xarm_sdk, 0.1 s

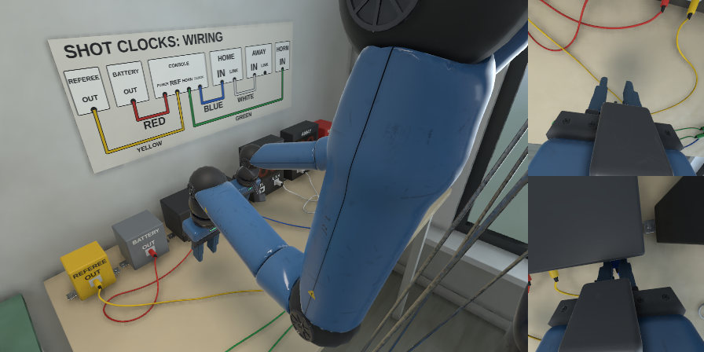R 668 -83 48, 35 0 -94, 0 -100 0, 15. L 501 170 118, 26 -1 -97, 0 -100 1, 31. Base. Camera -5 448 640, 63 -61 -49, -71 -71 -3
right.set_servo_cartesian([667.9, -82.5, 47.9, 179.8, -20.6, 0.0])
right.set_gripper_position(135)
left.set_servo_cartesian([500.7, 169.6, 118.4, 179.5, -15.1, 0.1])
left.set_gripper_position(280)
base.move(0.0, 0.0, 0.0)

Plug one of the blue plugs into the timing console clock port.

right.set_servo_cartesian([675.2, -82.1, 51.3, 180.0, -22.0, -0.1])
right.set_gripper_position(0)
left.set_servo_cartesian([502.4, 169.5, 117.4, 179.5, -15.0, 0.1])
base.move(0.2, 0.0, 0.0)
